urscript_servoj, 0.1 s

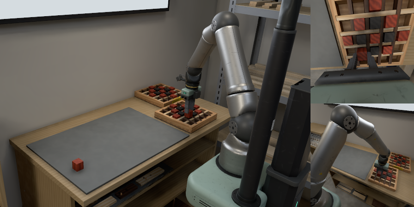R joints 28 32 -6 108 5 41 -37, 459 -264 880, 0 0 -100, 2 -100 0, 30. Torso joints 498. Camera -338 930 1530, 60 -69 -40, -74 -67 6
servoj([0.4866, 0.5563, -0.0966, 1.8779, 0.0831, 0.7107, -0.6537])
rq_move(186)
set_torso([0.498])

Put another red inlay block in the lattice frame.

servoj([0.4882, 0.5691, -0.0947, 1.8808, 0.0850, 0.6947, -0.6552])
rq_move(255)
